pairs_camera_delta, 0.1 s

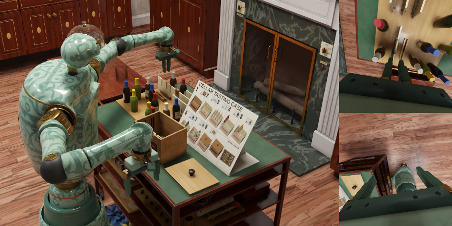R -94 247 1595, 0 86 52, -78 32 -53, 110. L -18 -244 2574, 0 86 50, -85 26 -45, 16. Base. Camera 2072, 0 -86 -51

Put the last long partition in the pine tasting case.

R: position x=+0 y=+0 z=+0 | L: position x=+1 y=+8 z=+6 rotation rx=+0.5 ry=+0.1 rz=-0.1
